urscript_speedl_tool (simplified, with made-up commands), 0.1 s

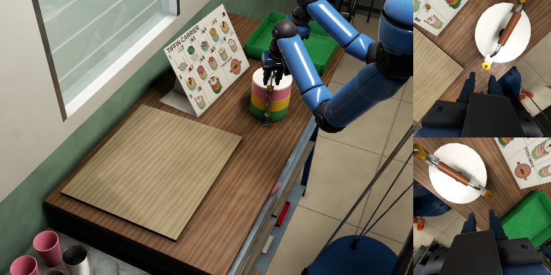R 319 1028 1604, -14 98 10, -50 -16 85, 32. L 231 1039 1415, -8 98 17, 99 6 9, 32. Base. Camera 2122, 0 68 73, 100 0 0

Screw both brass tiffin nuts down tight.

right: speedl(in_tool([-0.048, -0.051, -0.068, -0.24, 0.10, 0.00]), a=5)
right: rq_move(66)
left: speedl(in_tool([-0.065, -0.030, -0.101, 0.20, 0.59, 0.00]), a=5)
left: rq_move(169)
set_base([0.000, 0.000, 0.00])
